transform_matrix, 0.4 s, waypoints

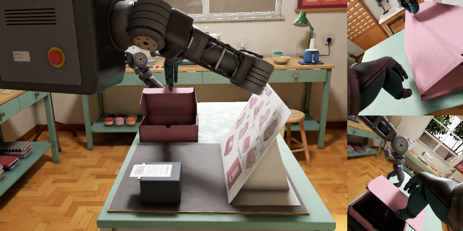R 521 -95 1052, 11 6 -99, 89 44 13, 60, tips 15 10 124, 21 85 125, 4 84 125, -12 85 122. L 622 19 919, -15 12 -98, -42 89 17, 30, tips 15 -24 125, 21 -69 125, 4 -69 125, -12 -70 122. Base. Camera -751 -615 1362, 88 35 -31, 36 -93 -3
right matrix: -0.443 0.889 0.112 0.521 0.896 0.439 0.060 -0.095 0.004 0.127 -0.992 1.052; gripper: 0.060; thumb: 0.015 0.010 0.124; index: 0.021 0.085 0.125; middle: 0.004 0.084 0.125; ring: -0.012 0.085 0.122
left matrix: -0.894 -0.423 -0.146 0.622 -0.441 0.889 0.123 0.019 0.078 0.174 -0.982 0.919; gripper: 0.030; thumb: 0.015 -0.024 0.125; index: 0.021 -0.069 0.125; middle: 0.004 -0.069 0.125; ring: -0.012 -0.070 0.122
base: 0.000 0.000 0.000

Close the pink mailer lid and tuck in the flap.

right matrix: -0.331 0.942 0.049 0.512 0.944 0.330 0.017 -0.063 0.000 0.052 -0.999 1.041
left matrix: -0.894 -0.426 -0.139 0.613 -0.443 0.888 0.125 0.012 0.070 0.173 -0.982 0.892; thumb: 0.015 -0.024 0.124; middle: 0.004 -0.069 0.126
